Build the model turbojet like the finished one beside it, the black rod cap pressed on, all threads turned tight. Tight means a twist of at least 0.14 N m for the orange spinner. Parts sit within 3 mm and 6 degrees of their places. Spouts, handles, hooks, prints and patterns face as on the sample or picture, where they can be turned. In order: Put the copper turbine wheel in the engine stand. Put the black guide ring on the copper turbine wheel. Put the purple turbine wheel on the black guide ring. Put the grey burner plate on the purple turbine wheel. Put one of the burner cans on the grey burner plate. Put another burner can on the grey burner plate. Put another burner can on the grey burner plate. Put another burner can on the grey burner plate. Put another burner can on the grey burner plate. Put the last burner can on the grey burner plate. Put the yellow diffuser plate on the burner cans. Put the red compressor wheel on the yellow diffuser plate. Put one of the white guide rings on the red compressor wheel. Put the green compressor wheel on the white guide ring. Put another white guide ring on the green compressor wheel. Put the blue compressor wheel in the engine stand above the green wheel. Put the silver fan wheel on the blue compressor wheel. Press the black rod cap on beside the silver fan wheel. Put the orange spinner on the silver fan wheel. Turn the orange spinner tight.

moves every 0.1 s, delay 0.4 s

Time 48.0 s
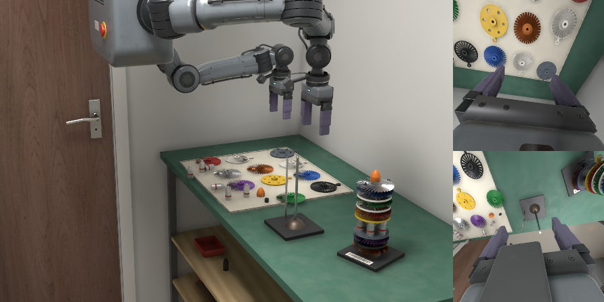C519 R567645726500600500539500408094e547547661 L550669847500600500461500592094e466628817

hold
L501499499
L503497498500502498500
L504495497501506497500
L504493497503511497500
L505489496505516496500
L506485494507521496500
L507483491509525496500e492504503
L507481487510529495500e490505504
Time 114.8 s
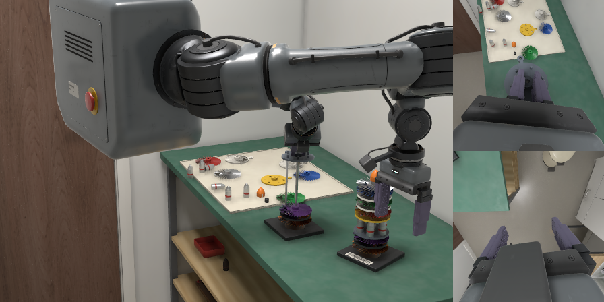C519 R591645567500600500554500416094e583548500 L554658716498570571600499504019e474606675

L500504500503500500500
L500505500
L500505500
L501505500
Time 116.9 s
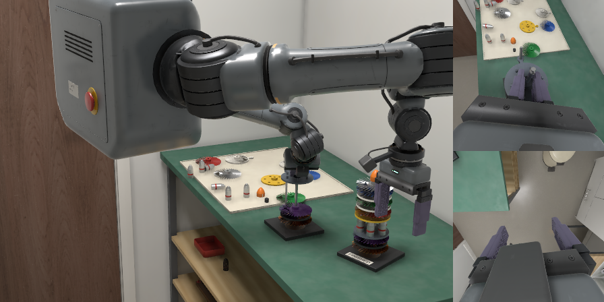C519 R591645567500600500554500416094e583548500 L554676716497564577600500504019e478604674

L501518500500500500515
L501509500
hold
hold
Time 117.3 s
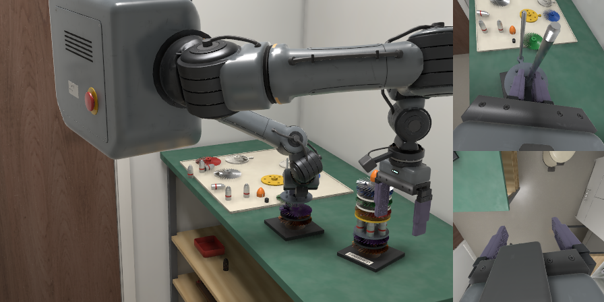C519 R591645567500600500554500416094e583548500 L554690716497564577600500504019e483606668

hold
hold
hold
hold
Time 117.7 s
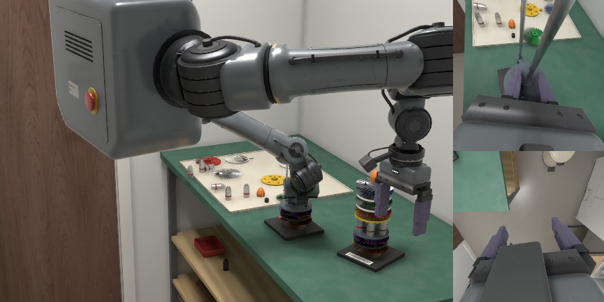C519 R591645567500600500554500416094e583548500 L555695716497564577600499504034e485607664

hold
L499501500
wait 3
L500496493
L500490484
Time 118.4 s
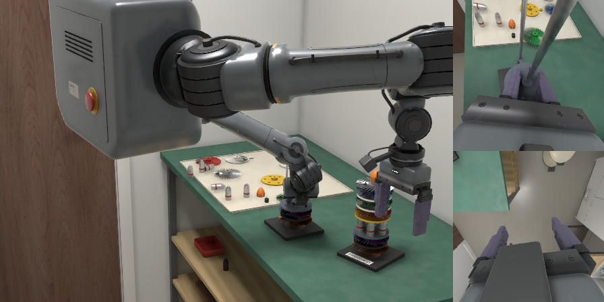C519 R591645567500600500554500416094e583548500 L554695716497564577600500504034e485608664

L501481473
L500473467
L496468471500502500500
L490466484500503500500
L482467505500505501500
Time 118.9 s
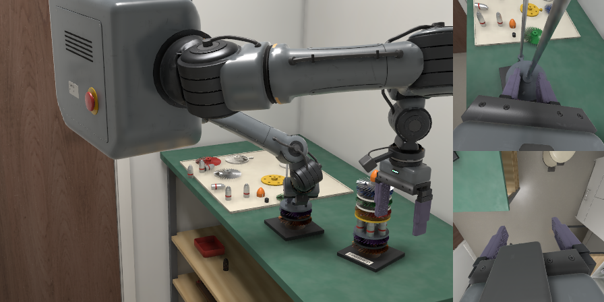C519 R591645567500600500554500416094e583548500 L554693712498564577600499504034e483608666

L476469523500507501500
L471470533501508500500
L471472535500508500500
L472473535500508500500
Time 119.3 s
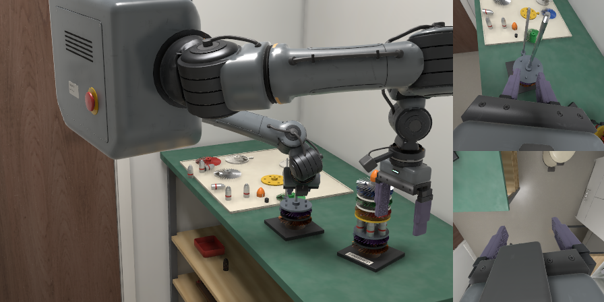C519 R591645567500600500554500416094e583548500 L552680700500565576600499501034e475611671

L473472535500509500500
L472472535500509500500
L472473535500508500500
L473473534500508500500
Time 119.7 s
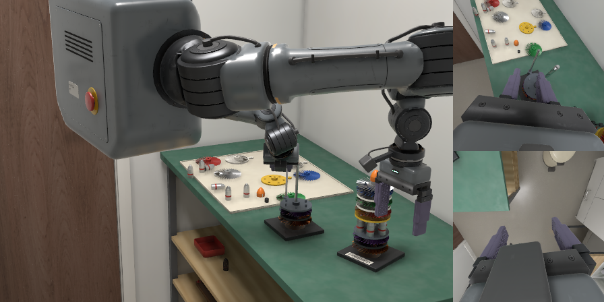C519 R591645567500600500554500416094e583548500 L541667712509564576599499489034e457608683

L475475531500508500500
L480481524500506500500
L488488515500504500500
L495494507
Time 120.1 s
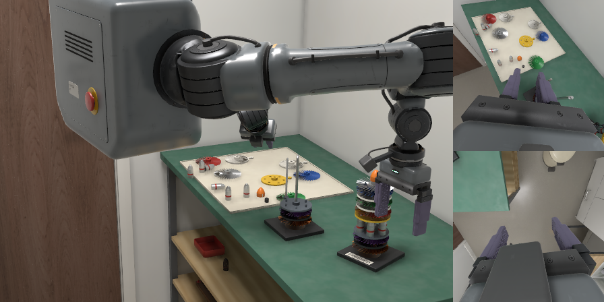C519 R591645567500600500554500416094e583548500 L528654728519564574597499476034e439594695

hold
hold
hold
hold
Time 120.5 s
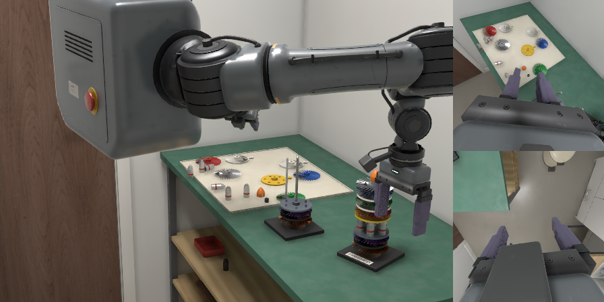C519 R591645567500600500554500416094e583548500 L520646738526564572594499467034e425582699

B499504494
B498513483
B496523470
B494531459
B493539449
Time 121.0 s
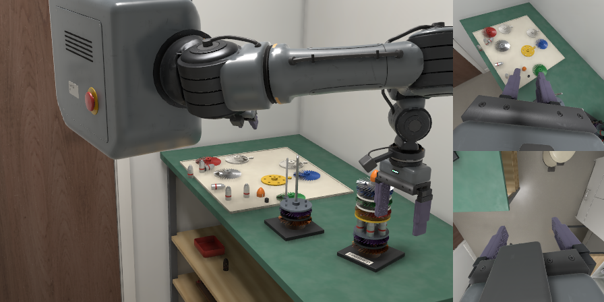C519 R591645567500600500554500416094e583548500 L519645739526564572594499466034e424582700

B493546440
B493551433
B493555428
B492557426
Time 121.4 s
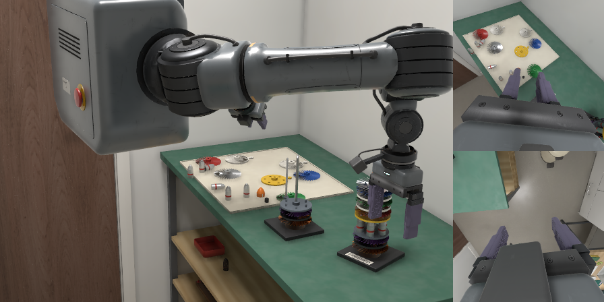C519 R585645563500600500546500411094e571548497 L528645740532564570591499459034e430582709

B492557426
B493555427
B493553430
B493549435
